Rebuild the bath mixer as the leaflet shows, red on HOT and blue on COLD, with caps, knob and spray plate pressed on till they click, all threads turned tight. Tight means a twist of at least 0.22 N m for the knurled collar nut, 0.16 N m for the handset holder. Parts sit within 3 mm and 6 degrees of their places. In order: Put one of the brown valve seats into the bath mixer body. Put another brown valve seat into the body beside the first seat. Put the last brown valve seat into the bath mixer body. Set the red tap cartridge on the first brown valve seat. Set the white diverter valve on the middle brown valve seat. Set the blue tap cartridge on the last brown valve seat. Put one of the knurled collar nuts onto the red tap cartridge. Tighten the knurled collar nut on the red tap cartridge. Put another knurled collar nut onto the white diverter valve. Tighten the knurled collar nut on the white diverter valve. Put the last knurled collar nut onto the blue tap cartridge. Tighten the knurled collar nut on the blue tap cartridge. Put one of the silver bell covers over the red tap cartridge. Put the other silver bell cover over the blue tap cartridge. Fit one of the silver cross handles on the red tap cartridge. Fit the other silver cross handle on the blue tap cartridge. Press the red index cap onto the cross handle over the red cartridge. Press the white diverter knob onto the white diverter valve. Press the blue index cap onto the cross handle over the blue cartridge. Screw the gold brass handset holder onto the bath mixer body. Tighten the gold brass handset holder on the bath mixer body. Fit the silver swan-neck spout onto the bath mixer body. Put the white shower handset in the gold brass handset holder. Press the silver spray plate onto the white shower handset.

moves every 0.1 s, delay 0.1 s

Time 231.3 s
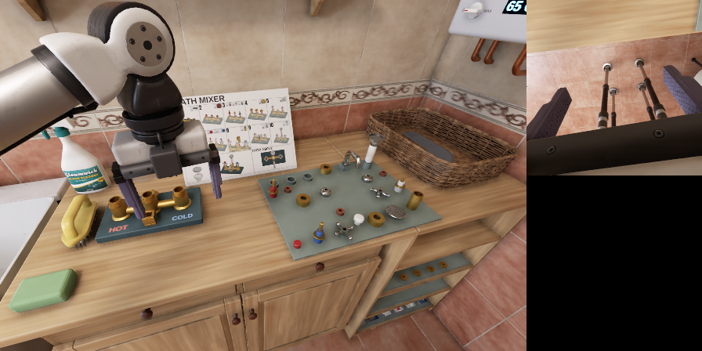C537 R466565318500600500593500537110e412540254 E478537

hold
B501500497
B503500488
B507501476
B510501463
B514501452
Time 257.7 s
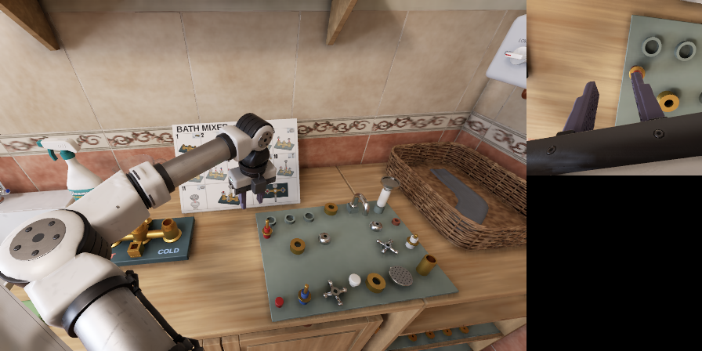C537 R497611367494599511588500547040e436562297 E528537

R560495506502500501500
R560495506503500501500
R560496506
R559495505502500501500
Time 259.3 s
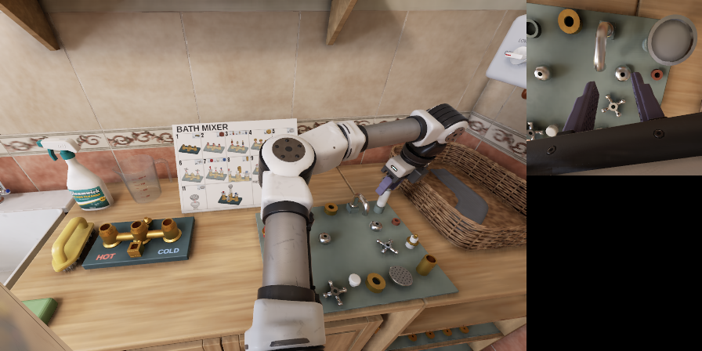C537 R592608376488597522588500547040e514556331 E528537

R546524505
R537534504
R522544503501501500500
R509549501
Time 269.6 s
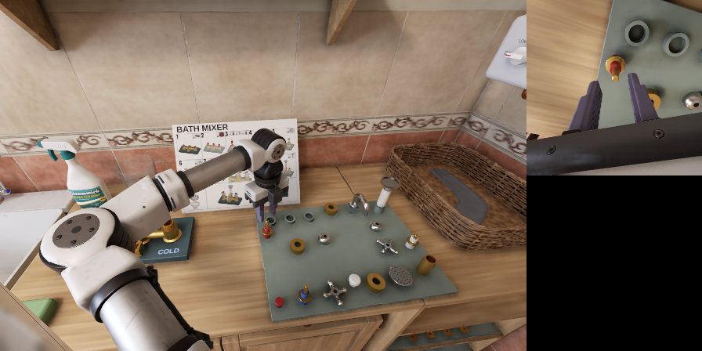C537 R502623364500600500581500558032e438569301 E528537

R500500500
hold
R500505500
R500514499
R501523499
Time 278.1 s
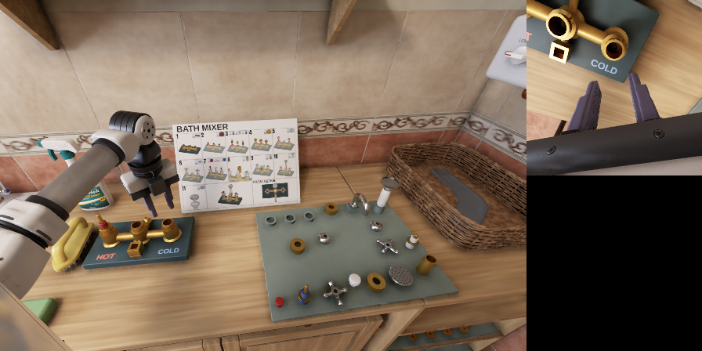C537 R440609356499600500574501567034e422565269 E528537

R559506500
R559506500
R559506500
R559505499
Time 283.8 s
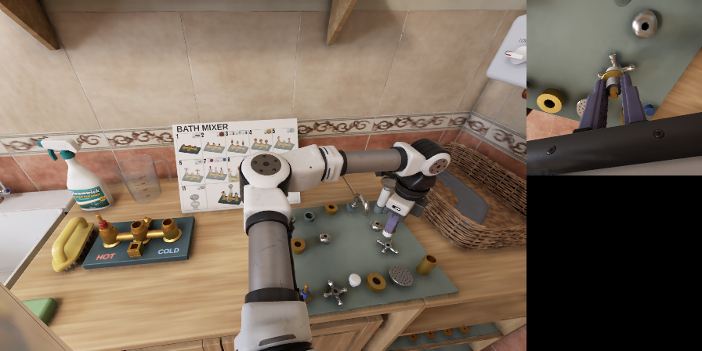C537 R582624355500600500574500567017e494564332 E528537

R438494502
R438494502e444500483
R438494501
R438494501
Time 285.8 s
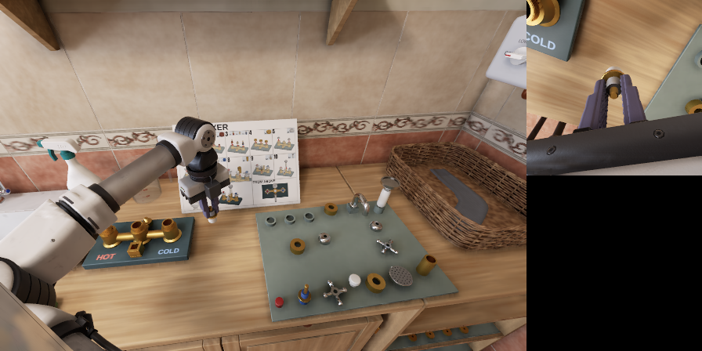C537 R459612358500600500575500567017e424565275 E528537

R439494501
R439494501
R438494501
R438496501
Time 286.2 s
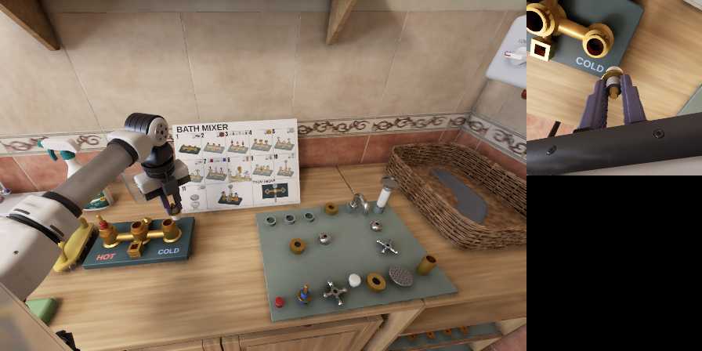C537 R434609358501600500575500567017e422565270 E528537

R440502501
R445508501
R459515501
R475519501
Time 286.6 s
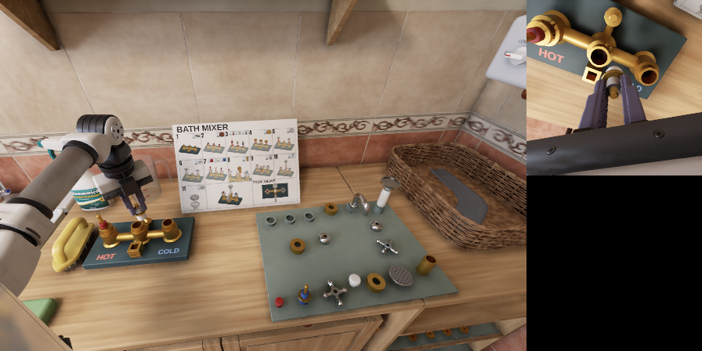C537 R411613359501600500574500567017e422567270 E528537

R490515501
hold
hold
hold
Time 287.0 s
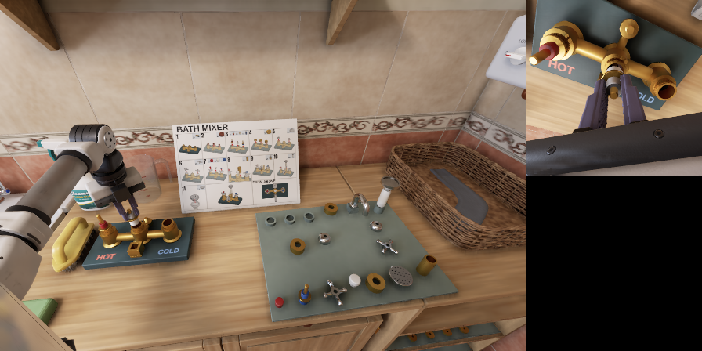C537 R410616359500600500574500567017e422569270 E528537

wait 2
R501502500
R501504500
R501506500
R500506500
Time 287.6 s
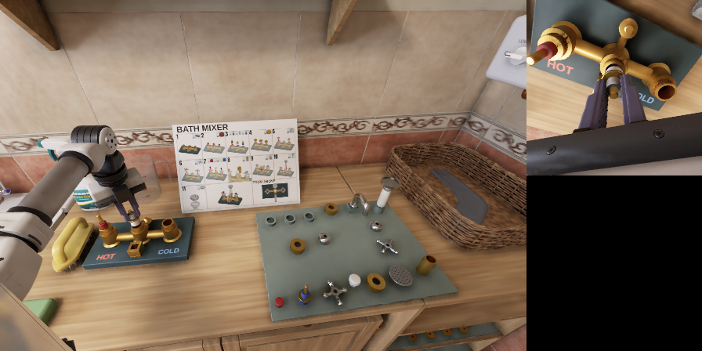C537 R410617359500600500574500567017e421569270 E528537

R500507500
R500506500
R500506500
R500506500
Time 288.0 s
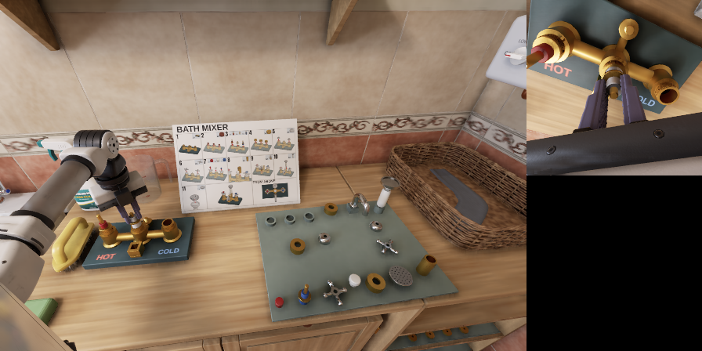C537 R410619359500600500574500567017e421570269 E528537

R500507500
R500506500
R500506500
R500505500
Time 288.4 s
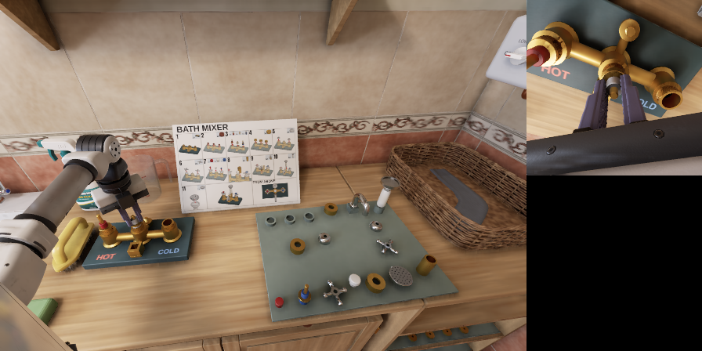C537 R410622359500600500574500567017e421572269 E528537

hold
hold
R500500500
hold
R500500500500500500510
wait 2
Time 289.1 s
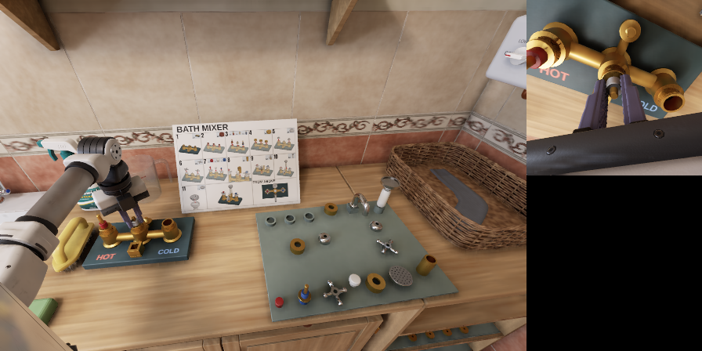C537 R410623359500600500574500567017e421572269 E528537

hold
hold
hold
R502489499
R507478497500500500507
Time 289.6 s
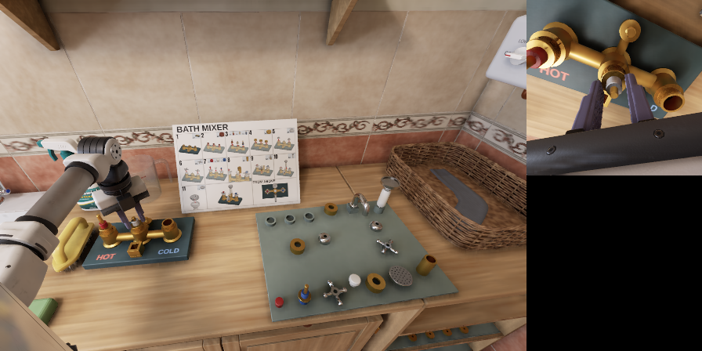C537 R410622359500600500574500567027e421572269 E528537

R522471492
R537475486
R549483482
R553492480
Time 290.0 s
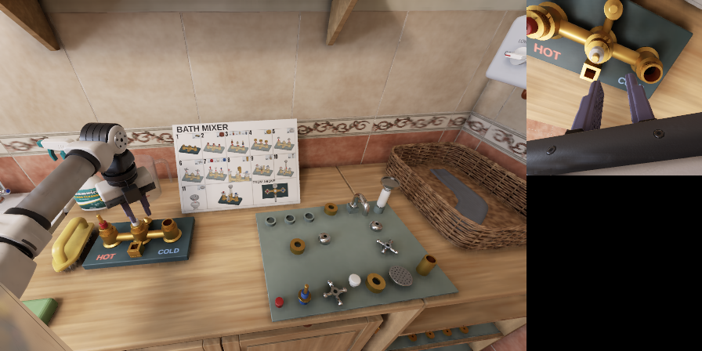C537 R423612354500600500574500567034e420566264 E528537

R555499479e497502487
R556503479
R556505479
R556506479
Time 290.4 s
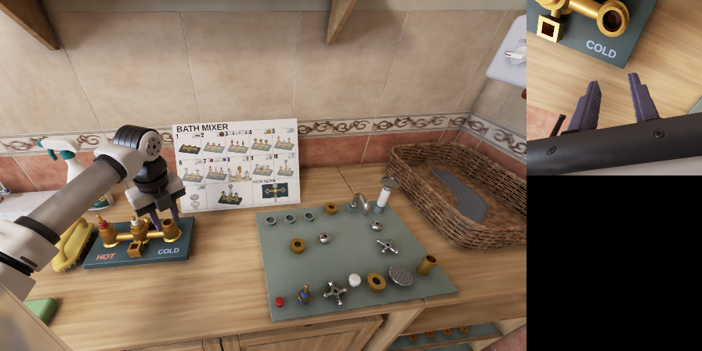C537 R445612346499600500574500567034e419566260 E528537

R556506479
R556506479
R556506479
R556506479
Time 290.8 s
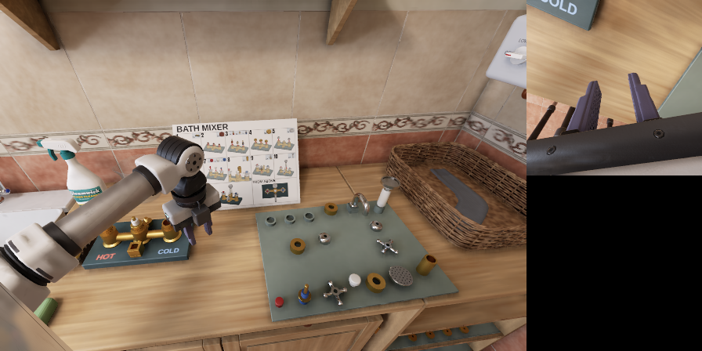C537 R469615336499600500574501567034e420566261 E528537

R556506479500500499500
R556506479
R556506479
R556506479
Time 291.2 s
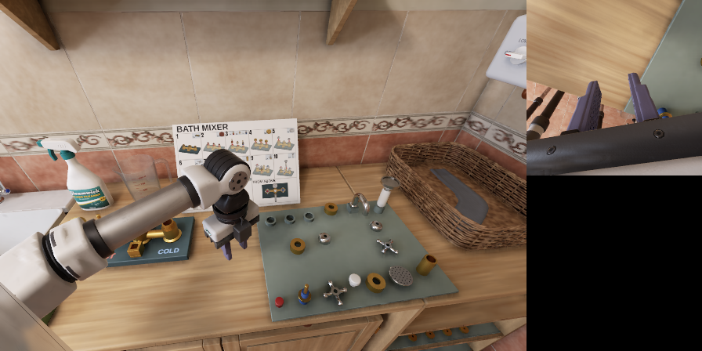C537 R489617329499600500574500567034e422564268 E528537

R556506480
R556506479
R555506479
R552506480
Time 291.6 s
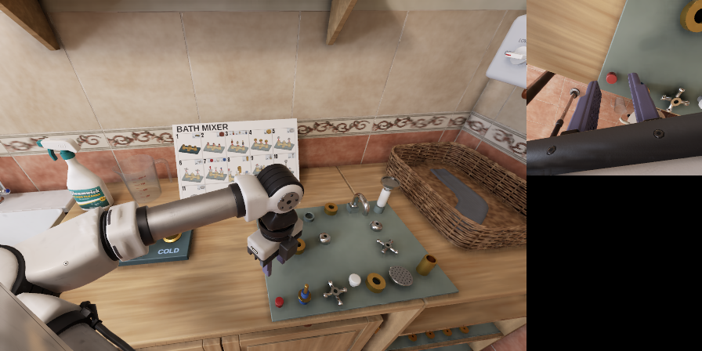C537 R513620319499600500574500567034e428561284 E528537

R542508485
R529509489
R514507494
R505503498
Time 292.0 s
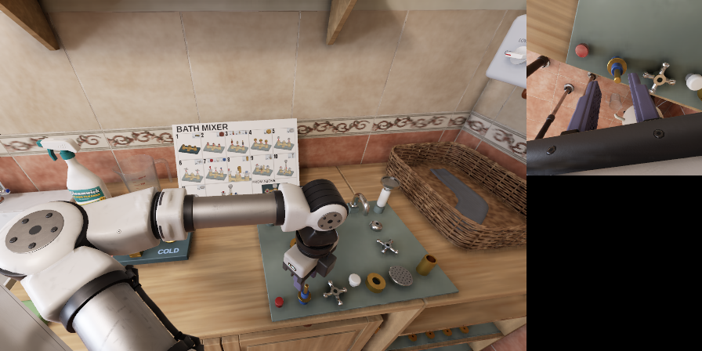C537 R524623316499600500574500567034e436560295 E528537

hold
hold
R500509500
R501519499
R501528499
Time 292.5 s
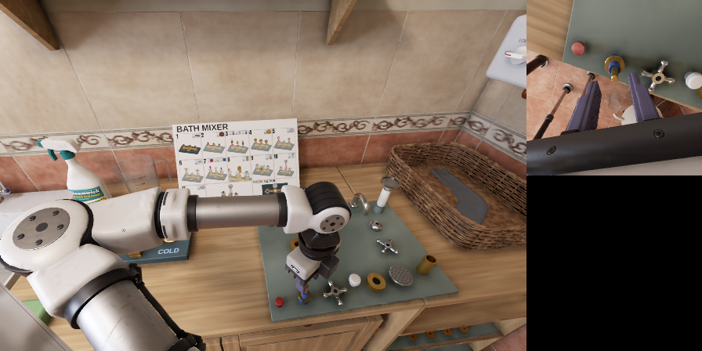C537 R524625316500600500574500567034e436561296 E528537

R501530500
R500526500
R500518500
R500509500
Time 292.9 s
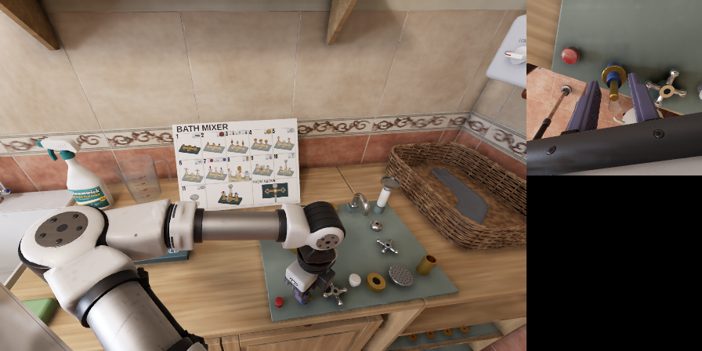C537 R524636315500600500574500567034e436566298 E528537

R500503500
hold
R500500500500500500466
hold
hold
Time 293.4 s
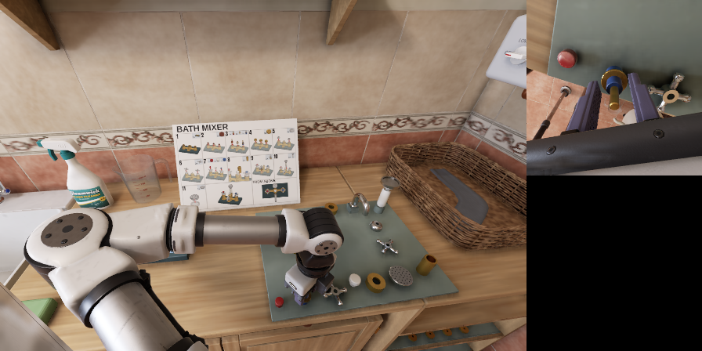C537 R524637315500600500574500567034e436566298 E528537

hold
hold
hold
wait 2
R499489500
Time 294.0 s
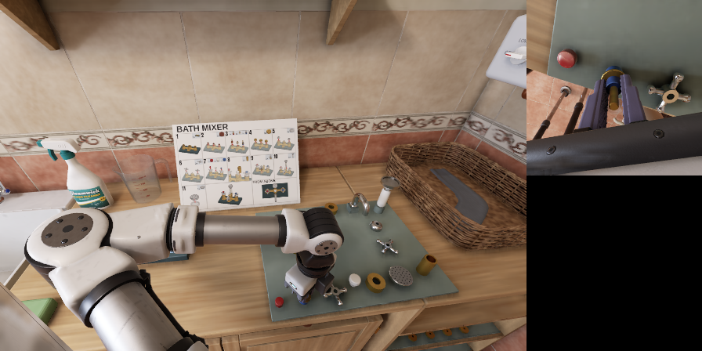C537 R524637315500600500574500567016e436566298 E528537

R497476501
R488462506
R478457511
R465461517
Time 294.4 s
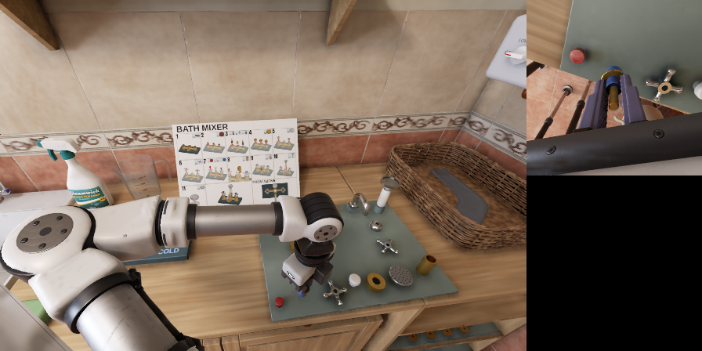C537 R520624318500600500574500567016e433561292 E528537

R457469521
R451478524
R449485525
R448491525
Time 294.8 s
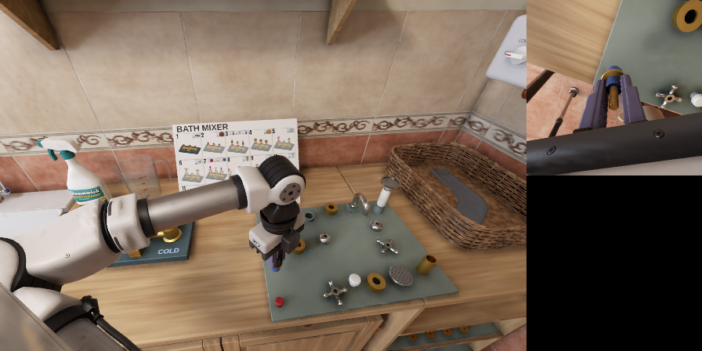C537 R502614326500600500574500567016e426561277 E528537

R447494526
R447497526
R447499526
R447501526
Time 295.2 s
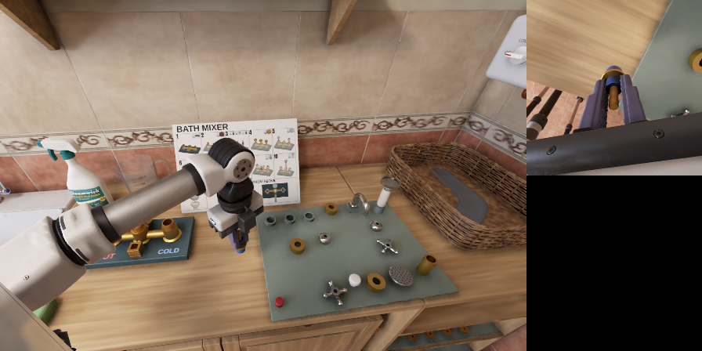C537 R481613337501600500574500567016e422564268 E528537

R447501526
R446501526
R447500526
R447500526
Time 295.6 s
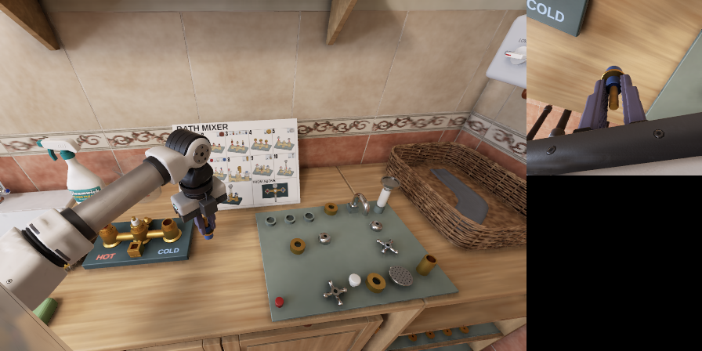C537 R459613347501600500574500567016e421566266 E528537

R447501527
R448501527
R451502525
R460504520
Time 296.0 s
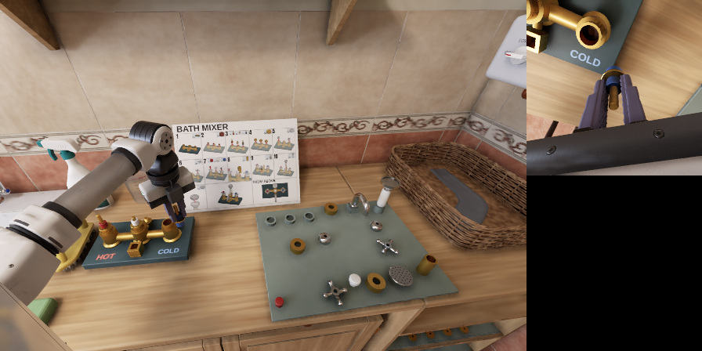C537 R439613357501600500574500567016e422567269 E528537

R473507514
R486506508
hold
hold
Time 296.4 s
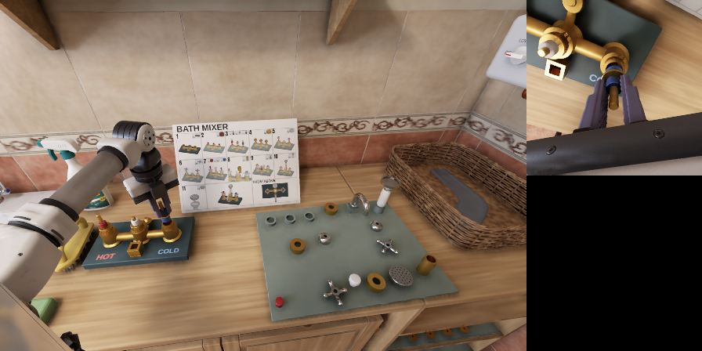C537 R431615361500600500574500567016e422568271 E528537

hold
R501501500
R501503500
R500505500
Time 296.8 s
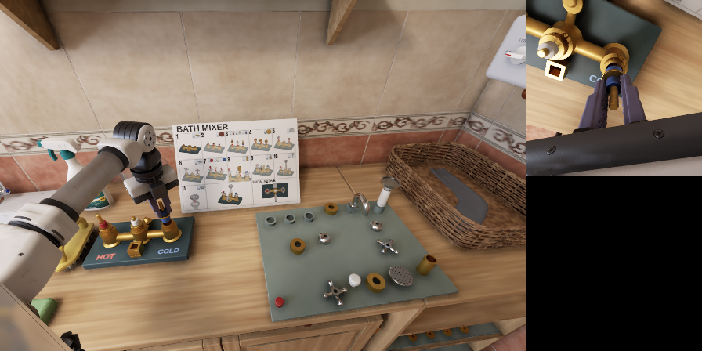C537 R431616361500600500574500567016e422569271 E528537

R500506500
R500506500
R500506500
R500506500
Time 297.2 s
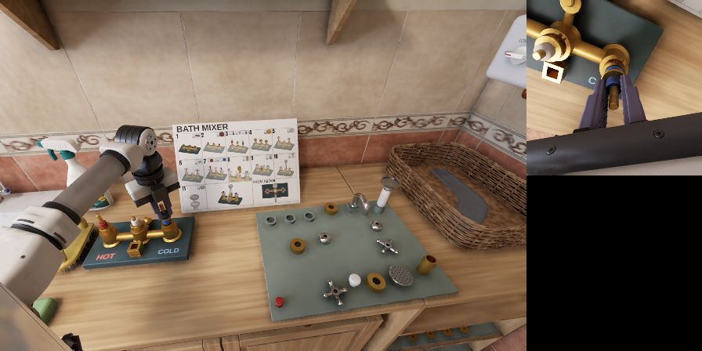C537 R431618361500600500574500567016e422570271 E528537

R500506500
R500506500
R500506500
R500506500
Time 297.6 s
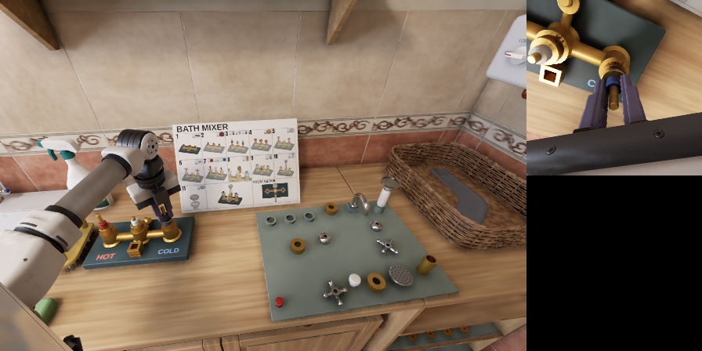C537 R431621361500600500574500567016e422571271 E528537

R500506500
R500506500
hold
hold
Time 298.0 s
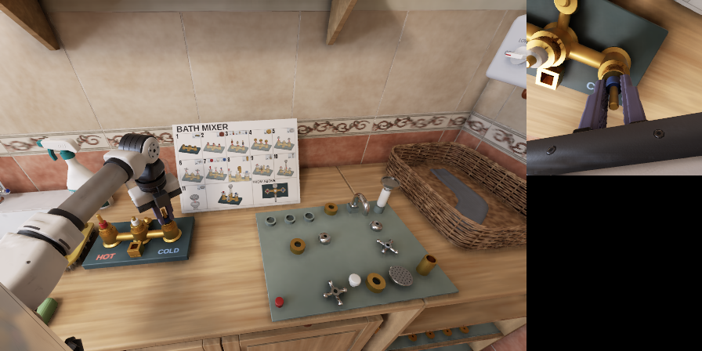C537 R431623361500600500574500567016e422572271 E528537

hold
R500500500500500500510
hold
hold
hold
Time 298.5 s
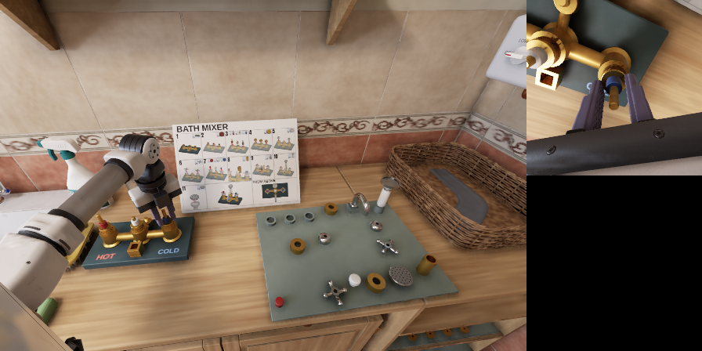C537 R431623361500600500574500567026e422572271 E528537

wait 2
R501488500
R505475500500498500500
R517463499500493500500
R531463497500487500532
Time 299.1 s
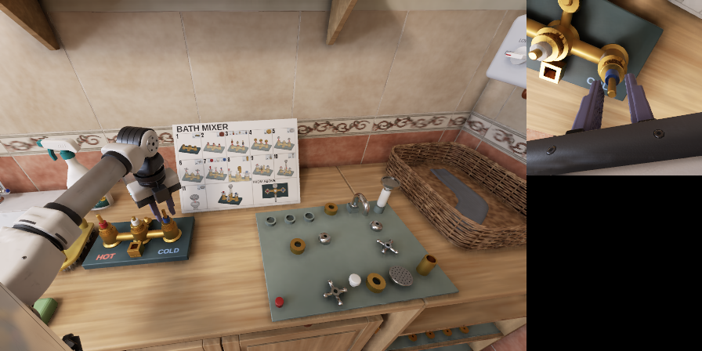C537 R434615361500600500572500570026e422568272 E528537

R542473496500483500500
R548488496500481500500
R550500496500480500500
R551506496500479499500
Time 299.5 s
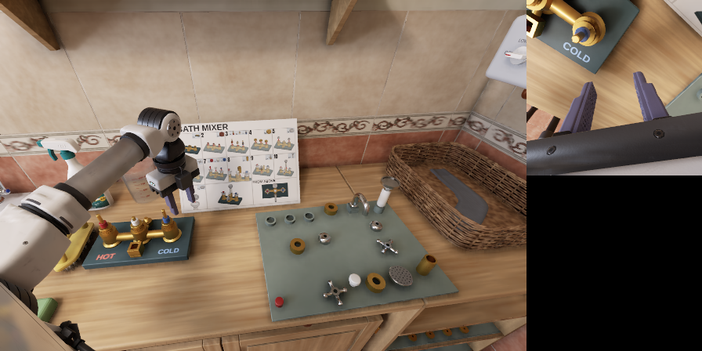C537 R452608359499600501552500585059e424562274 E528537

R551510495499479499500
R551513496500479499500
R550515496500480500500
R550516496500480500500
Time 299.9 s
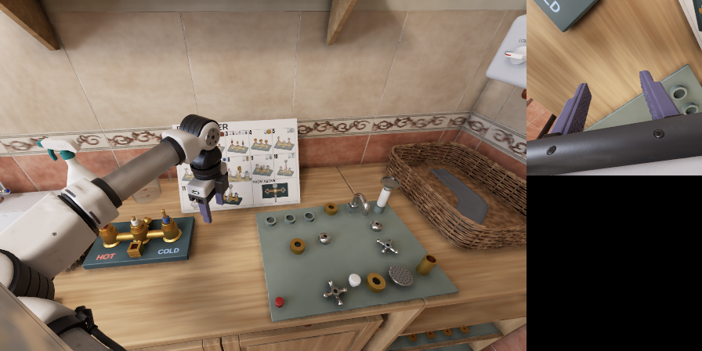C537 R472613357499600500526500597058e426562280 E528537

R551517495500479499500
R551518495500479499500
R550517495500479499500
R550517496500479499500
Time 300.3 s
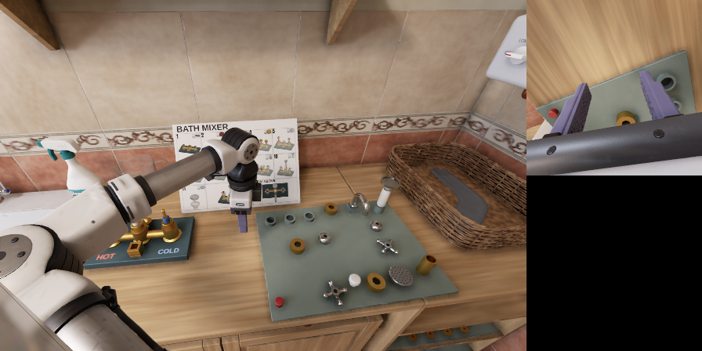C537 R494621355500600500494500600058e431562289 E528537

R550517496500479499500
R551517496500480500500
R550517496500480500500
R548517496500480500500
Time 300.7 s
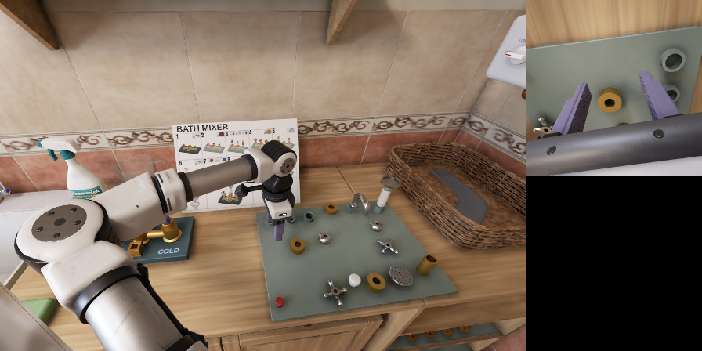C537 R514627354500600500466500594058e439562301 E528537

R539517496500484499500
R528515497500489499500
R514510498501494500500
hold
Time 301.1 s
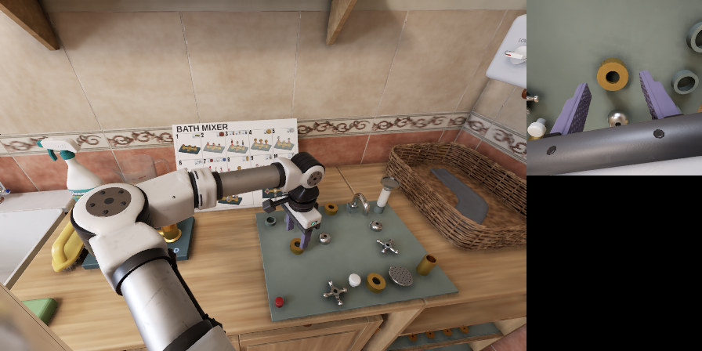C537 R524632353500600500453500588058e446563308 E528537

R500500500
hold
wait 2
R500507500
R501514500
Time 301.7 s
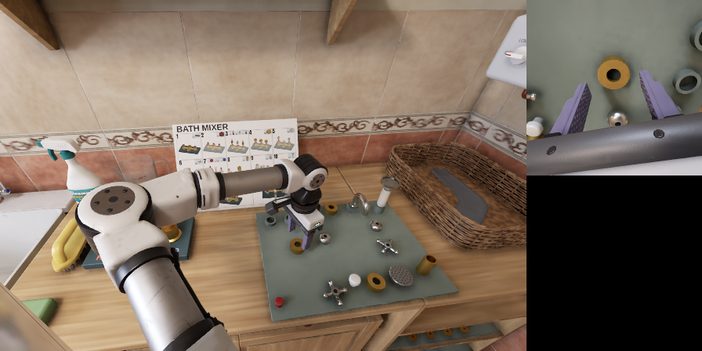C537 R524633353500600500453499588058e446563308 E528537

R501520500
R501522500
R500519500
R500514499
